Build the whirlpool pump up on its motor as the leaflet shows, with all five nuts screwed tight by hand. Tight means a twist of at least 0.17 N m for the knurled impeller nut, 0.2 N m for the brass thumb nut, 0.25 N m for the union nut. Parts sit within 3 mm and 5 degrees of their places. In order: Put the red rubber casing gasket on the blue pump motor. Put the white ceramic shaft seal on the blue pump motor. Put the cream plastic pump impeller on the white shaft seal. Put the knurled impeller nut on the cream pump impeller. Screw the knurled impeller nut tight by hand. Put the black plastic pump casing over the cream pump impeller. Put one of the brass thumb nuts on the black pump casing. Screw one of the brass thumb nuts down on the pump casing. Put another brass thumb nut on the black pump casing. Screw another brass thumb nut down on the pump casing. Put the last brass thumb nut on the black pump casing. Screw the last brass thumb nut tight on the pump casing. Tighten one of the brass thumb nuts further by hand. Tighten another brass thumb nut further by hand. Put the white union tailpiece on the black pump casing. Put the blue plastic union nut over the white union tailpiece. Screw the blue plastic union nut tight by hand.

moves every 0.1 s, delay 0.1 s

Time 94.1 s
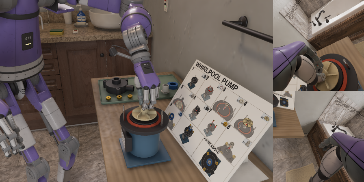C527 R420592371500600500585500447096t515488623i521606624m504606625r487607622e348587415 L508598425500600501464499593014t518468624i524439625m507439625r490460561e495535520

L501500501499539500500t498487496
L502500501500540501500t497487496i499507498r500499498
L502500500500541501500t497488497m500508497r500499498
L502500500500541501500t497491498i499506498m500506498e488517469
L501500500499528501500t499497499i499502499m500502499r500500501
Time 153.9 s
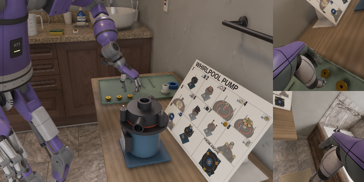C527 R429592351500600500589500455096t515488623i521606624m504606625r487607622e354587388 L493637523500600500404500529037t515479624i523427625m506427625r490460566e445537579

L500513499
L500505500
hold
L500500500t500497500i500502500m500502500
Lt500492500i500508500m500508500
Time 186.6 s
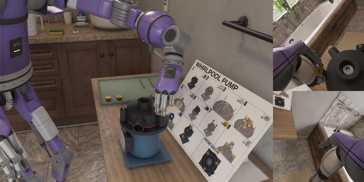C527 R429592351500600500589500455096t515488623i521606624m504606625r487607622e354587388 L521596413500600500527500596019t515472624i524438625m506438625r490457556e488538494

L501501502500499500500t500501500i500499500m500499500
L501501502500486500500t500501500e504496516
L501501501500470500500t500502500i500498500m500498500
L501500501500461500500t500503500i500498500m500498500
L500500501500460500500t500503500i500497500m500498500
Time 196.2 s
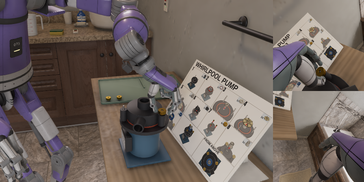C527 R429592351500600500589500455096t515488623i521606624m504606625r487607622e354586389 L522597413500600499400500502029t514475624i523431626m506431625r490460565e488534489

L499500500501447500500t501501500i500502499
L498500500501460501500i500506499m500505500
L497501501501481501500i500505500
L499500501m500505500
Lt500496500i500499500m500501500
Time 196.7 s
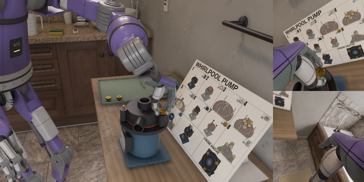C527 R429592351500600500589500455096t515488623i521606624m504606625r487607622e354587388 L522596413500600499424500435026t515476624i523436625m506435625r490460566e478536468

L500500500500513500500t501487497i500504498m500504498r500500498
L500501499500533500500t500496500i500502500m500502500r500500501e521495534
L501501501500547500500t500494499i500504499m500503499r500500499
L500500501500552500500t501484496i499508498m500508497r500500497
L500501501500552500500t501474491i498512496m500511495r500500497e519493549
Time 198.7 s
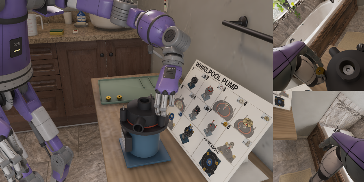C527 R429592351500600500589500455096t515488623i521606624m504606625r487607622e354586389 L521597413500600500527500596018t516472624i523438625m506438625r490457556e488537494

L501501501t499490498i499507498m500506498
L501501501500500500500t500495499i500504499m500503499
Lt500501500i500501500m500501500
Lt500502500i500499500m500499500
Lt500502500i499498500m500498500
Lt500502500i499498500m500498500
Lt500504500i500497500m500497500
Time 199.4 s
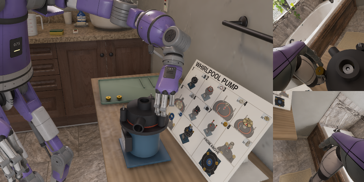C527 R429592351500600500589500455096t515488623i521606624m504606625r487607622e354586389 L522597413500600500527500596022t516473624i524436626m506436625r490457556e488537494

Lt500502500i500497500m500497500
hold
Li500497500m500497500r500501502
Lt500499500i500499500m500499500r500501505
L499491500t500503501i500496500m500495500r500501505
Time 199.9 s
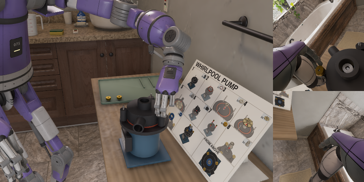C527 R429592351500600500589500455096t515488623i521606624m504606625r487607622e354586389 L522597413500600500527500596029t515475624i523431626m506431625r490458557e488537494

L499477500500499500500r500501506
L498469507500495500500t500503500r500501505
L494471519500491500500t500502500m501499500r500501504
L488482534500487500500
L483493546500485501500r500500501
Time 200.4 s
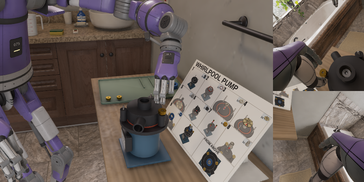C527 R429592351500600500589500455096t515488623i521606624m504606625r487607622e354586389 L520586418501600500519500598037t515479625i523428626m506427625r490460565e490532502

L480503553500483501500r500500501
L479509553500483501500
L479513552500483501500
L479516551500483501500
L480518551500483501500
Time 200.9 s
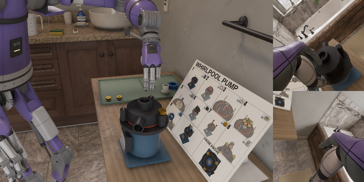C527 R429592351500600500589500455096t515488623i521606624m504606625r487607622e354586389 L510589444501600500489500599037t515479625i523428626m507427625r490460566e487530535

L480519551500483501500
L481520551500483501500
L481521550500483500500
L482523549500483500500
L482524548500483501500
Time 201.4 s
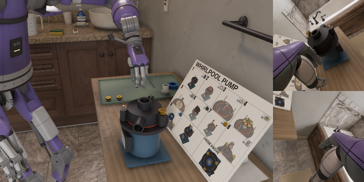C527 R429592351500600500589500455096t515488623i521606624m504606625r487607622e354586389 L500599470501600499460501591037t515479625i523428626m507427625r490460566e473530560

L482525549501483501500
L482525548501483500500
L481527549500483500500
L482527547500483500500
L483528545500483500500
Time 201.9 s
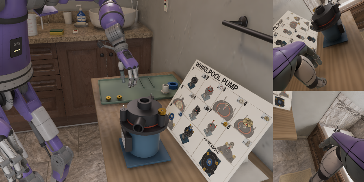C527 R429592351500600500589500455096t515488623i521606624m504606625r487607622e354586389 L490612495500600499434501575037t515479625i523428626m507427625r490460566e457525574

L483530545500483500500
L483533545500483500500
L485534542500483500500
L489532532500485500500
L492528521500488500500
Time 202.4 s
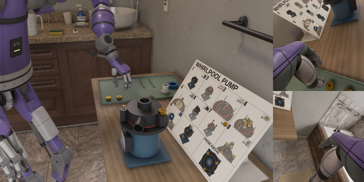C527 R429592351500600500589500455096t515488623i521606624m504606625r487607622e354586389 L482628517500600500415500553037t515479625i523428626m507427625r490460566e451522578

L496519511500493500500
L498509505
hold
hold
L499508497
L498516495501500500500
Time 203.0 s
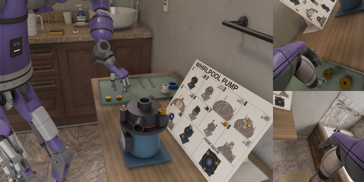C527 R429592351500600500589500455096t515488623i521606624m504606625r487607622e354586389 L480634521500600499411500545037t515479625i523428626m507427625r490460566e452526577

L498521496
L499519499
L500512500
hold
hold
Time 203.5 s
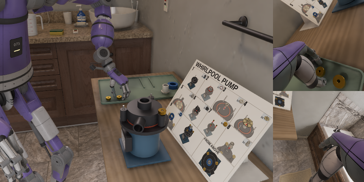C527 R429592351500600500589500455096t515488623i521606624m504606625r487607622e354586389 L480642520500600500411500545037t515479625i523428626m507427625r490460566e455533574

Lt500496500i500504500m500503500
Lt500491500i500506500m500509500
Lt500494500i500507500m500508500
Lt500495500i500507500m500506500
Lt500499500i500502500m500501500
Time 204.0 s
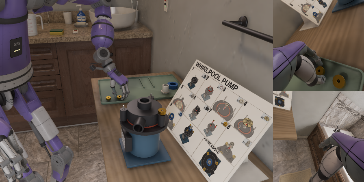C527 R429592351500600500589500455096t515488623i521606624m504606625r487607622e354586389 L480642520500600500411500545023t515473625i523434626m507435626r490460566e455533574

Lt500492498i500504499m499504499r500500499
Lt501486496i499506498m499506497r500500497
Lt501483494i499508497m499508496
Lt501485495i499508497r500500497
L500496500t501484495i499510497m500508497r500500497
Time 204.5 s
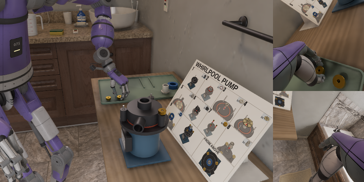C527 R429592351500600500589500455096t515488623i521606624m504606625r487607622e354586389 L480642520500600500411500545018t515470624i524436625m506437625r490460563e455533574

L500492500
L500485500r500500497
L500482500
L500486500r500499497
hold
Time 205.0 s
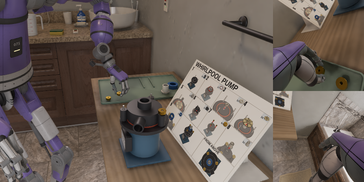C527 R429592351500600500589500455096t515488623i521606624m504606625r487607622e354586389 L480636520500600500411500545018t515470624i524437625m506437625r490460559e454529576

hold
Lr500499498
L501498499500499500500
L503488495500493500500
L505477489500487500500
L508472481500483500500
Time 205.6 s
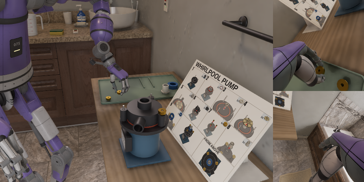C527 R429592351500600500589500455096t515488623i521606624m504606625r487607622e354586389 L480634519500600500409500542018t515470624i524437625m506437625r490458556e453527577

L511471475500481500500
L512472471500480500500
L512474471500480500500
L513475469500480500500
L513477469500480500500
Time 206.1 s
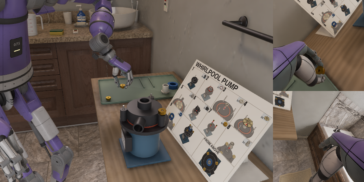C527 R429592351500600500589500455096t515488623i521606624m504606625r487607622e354586389 L485620507500600500400500510018t515470624i524437625m506437625r490458556e457530573

L514477468500480500500
L514478468500481500500
L515478467500480500500e530518460
L514479467501480500500
L515479467501480500500
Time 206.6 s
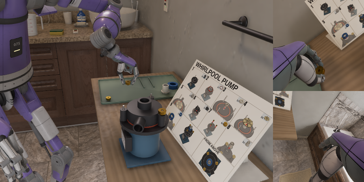C527 R429592351500600500589500455096t515488623i521606624m504606625r487607622e354586389 L492608491500600499403499475018t515470624i524437625m506437625r490458556e471541558

L515480466500480500500
L515481466500480500500e521508452
L514482466500481500500e523493450
L514482465501481500500e525476448
L515482465501480500500e523468447
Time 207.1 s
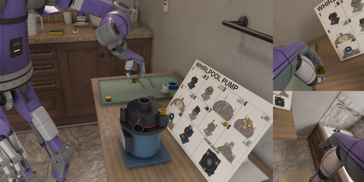C527 R429592351500600500589500455096t515488623i521606624m504606625r487607622e354586389 L500598474499600499418499443018t515470624i524437625m506437625r490458556e483545535

L516483465500480500500e517469449
L516484465500480499500e511473451
L515485465500481499500e506478452
L515487464500480500500e502480451
L516492463500480501500e498482450
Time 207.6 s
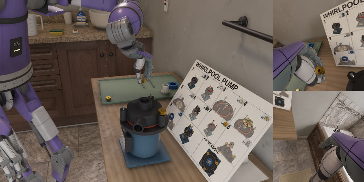C527 R429592351500600500589500455096t515488623i521606624m504606625r487607622e354586389 L508590456500600500443500418018t515470624i524437625m506437625r490458556e491531509

L516495465500481500500e494484451
L511504474500485499500e492490461
L506512485499490499500e493496475
L503510494499495500500
hold
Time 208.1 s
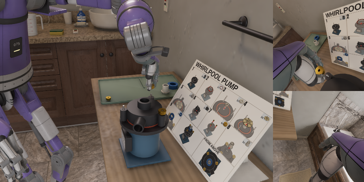C527 R429592351500600500589500455096t515488623i521606624m504606625r487607622e354586389 L514590442500600500469500405018t515470624i524437625m506437625r490458556e489524487

hold
L500500501500500499500
hold
hold
L500505499i498510497m500507498r500499500
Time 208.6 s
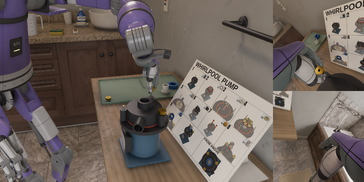C527 R429592351500600500589500455096t515488623i521606624m504606625r487607622e354586389 L514591441500600500470500404018t515470624i524437625m506437625r490458556e488525486

L499511499e499501496
L499514499e499500495
L500511499e499500496
L500507500e499501498
hold
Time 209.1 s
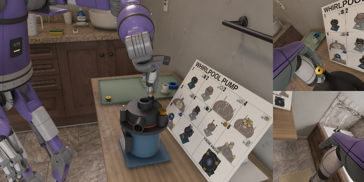C527 R429592351500600500589500455096t515488623i521606624m504606625r487607622e354587389 L514596441500600500470500404018t515470624i524437625m506437625r490457556e488525484

Lt501485496m500506498
hold
L500501500500504500500
L500501500500523500500t501486496i498509497m500505498
L500501500500544500500e508486525
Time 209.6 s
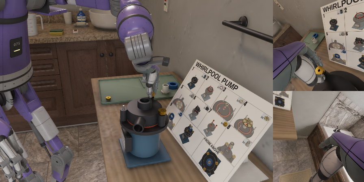C527 R429592351500600500589500455096t515488623i521606624m504606625r487607622e354586389 L514596441500600500466500406018t515470624i524437625m506437625r490457556e488525485

L500501500500557500500t500487496i498508497
L500501500500559501500e509481538
L499501500500558501500
L499501500500559500500t501485496i499509498e504484546
L499501500499559500500t501483495m500506498
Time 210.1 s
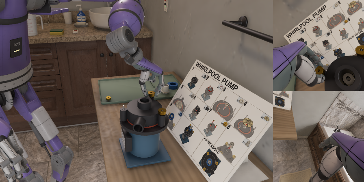C527 R429592351500600500589500455096t515488623i521606624m504606625r487607622e354587389 L514596441500600500403500475018t515470624i523436625m506437625r490457556e492517501

L499501501499560501500i499510497m500507498e498488548
L499501501500557501500
L499501501500555501500t501485496m500506498e495497538
L499501500499545500500t501486496i499510497
L499501501499534501500
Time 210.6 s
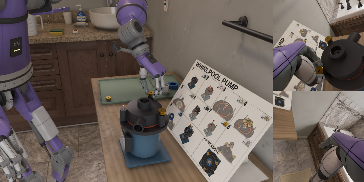C527 R429592351500600500589500455096t515488623i521606624m504606625r487607622e354586389 L514596441500600501427499569018t515470624i523436625m506437625r490457556e491512523

L499501501500526501500t501487496i499509497
L499501500500525501500
L499501501500524501500e500484489
L500501500500521500500
L500501500500519500500
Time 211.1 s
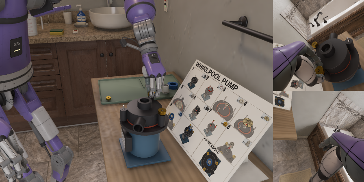C527 R429592351500600500589500455096t515488623i521606624m504606625r487607622e354586389 L514596441500600500467500594018t514470624i523436625m506437625r490457556e490505523

L500501500500519501500e501530514
L500501501500520501500t502485496
L499500501500520500500e499534510
L499500501500518500500
L499501501500510500500
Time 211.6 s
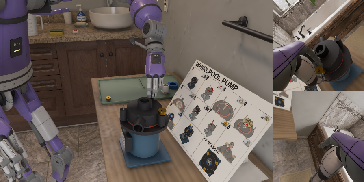C527 R429592351500600500589500455096t515488623i521606624m504606625r487607622e354586389 L514596441500600500500500600018t515470624i523437625m506437625r490457556e490517528

L499501500500504500500
hold
hold
L500500500t501491498i499506499m500504499
L500499499501498500500t500498500i500501500m500501500
L500499499501490500500t500501500i500499500m500499500
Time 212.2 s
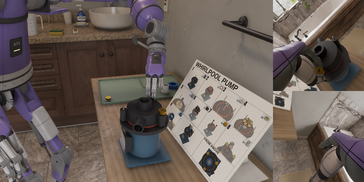C527 R429592351500600500589500455096t515488623i521606624m504606625r487607622e354586389 L514596441500600500506500600019t515470624i523436625m506437625r490457556e490521528

L500500499501481500500t500501500i500499500m500498500e501479497
L501500500500475500500t500501500i500498500m500498500
L500500500500474500500t500502500i500497500m500498500e500476495
L499499500500474500500m500498500e499491501
L499500500500473501500m500497500r500501502e499511507
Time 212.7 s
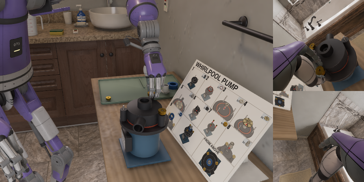C527 R429592351500600500589500455096t515488623i521606624m504606625r487607622e354586389 L514596441500600501471499596025t515474625i523433625m506434626r490457556e490511526

L501500500499471500500r500502504e499524510
L502500500500469499500t500501500r500501505e499528507
L501499500500463499500i500499500r500501506
L501499500500452500500r500501505
L501501500500445500500r500501504e506513469
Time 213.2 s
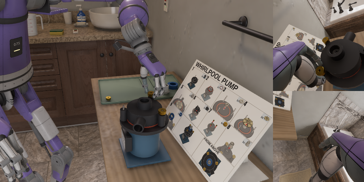C527 R429592351500600500589500455096t515488623i521606624m504606625r487607622e354586389 L514596442499600500423499564028t515475624i523432625m506431626r490459562e490521529

L501500499500442499500
L500500499501442499500e504510451
L499500500501443500500r500500501e501507449
L499500500501442500500
L499501500501443500500e494511452
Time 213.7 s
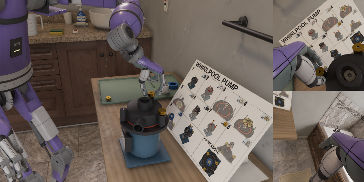C527 R429592351500600500589500455096t515488623i521606624m504606625r487607622e354586389 L515596441500600499405499470029t515475624i523431625m506431626r490460566e492526509

L499501500501441500500e492507453
L499501500501442501500t500499500m500501500e491495453
L499500500501456501500t500494500i500505500m500506500e493491465
L500497499501478500500
Lt500495500i500505500
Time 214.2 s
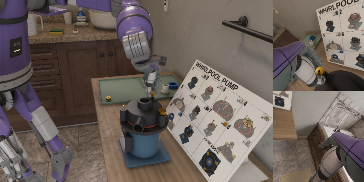C527 R429592351500600500589500455096t515488623i521606624m504606625r487607622e354586389 L514596441500600500464500407024t515473625i523434625m506435626r490460566e489527488

Lt501494498i500501499m500502498
L501500500500515500500t502486496i500504498m499505497r500500497
L501501500500536500500t502481494i499506498m499507497
L501500501500552500500t501481494i499507498m500508497r500500497e509482533
L501500501500557500500t501480493i499507498m500509497r500500497
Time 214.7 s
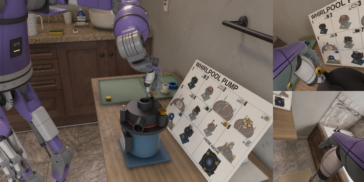C527 R429592351500600500589500455096t515488623i521606624m504606625r487607622e354586389 L514596441500600500439500421018t516470624i523437624m506437625r490460563e489526490

L501500501500559500500e507481543
L501500501499557500500i499506498m500508497r500500497
L501500501499558500500t500482494m500507497r500500497e502486549
L501500501500559500500
L501500500500558500500t500483495i499505499r500499498e496489544
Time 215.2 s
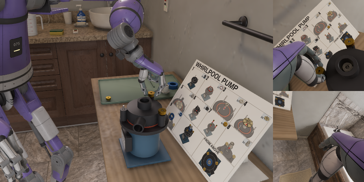C527 R429592351500600500589500455096t515488623i521606624m504606625r487607622e354586389 L514596441500600500401500511018t516470624i523438624m506438625r490460559e492518511

L501500500500558501500r500499498
L500500500499550500500t499483495m500506498e495487525
L500500500499537500500t499484495r500499499
L500500500499528500500
L500501500500525501500
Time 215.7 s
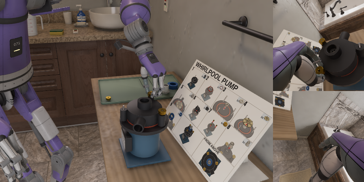C527 R429592351500600500589500455096t515488623i521606624m504606625r487607622e354586389 L514596441500600501441499581018t515470624i523437625m506437625r490458556e490512526

L501500500500524501500t499486495r500499499
L501500500500522500500t500486496e500493495
L501500499500521499500
L501500500499522500500e501530514
L501500500500521500500e500536514
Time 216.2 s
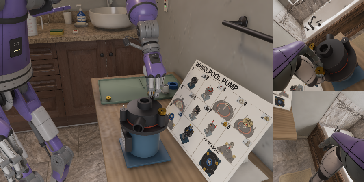C527 R429592351500600500589500455096t515488623i521606624m504606625r487607622e354586389 L514596441500600501478499597018t515471624i523438625m506437625r490457555e490508524

L501500500500522500500
L500500500500518500500t499491498i500502499m500503499e499525503
L500500500499510501500t500499500i500501500m500501500
L501500500500499500500t500501500i500499500m500499500
L501500500500487500500t500501500i500499500m500498500e500486501
